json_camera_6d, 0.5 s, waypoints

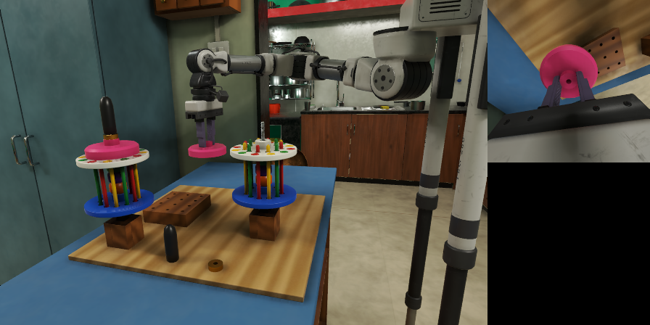R -108 -60 916, 4 97 26, -56 23 -80, 30. Base. Camera 1172, -4 -97 -25
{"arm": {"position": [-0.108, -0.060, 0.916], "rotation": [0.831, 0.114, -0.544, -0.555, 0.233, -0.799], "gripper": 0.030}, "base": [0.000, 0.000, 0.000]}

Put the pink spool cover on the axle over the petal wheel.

{"arm": {"position": [-0.025, -0.148, 0.769], "rotation": [0.831, 0.109, -0.546, -0.555, 0.232, -0.799], "gripper": 0.000}, "base": [0.000, 0.000, 0.000]}
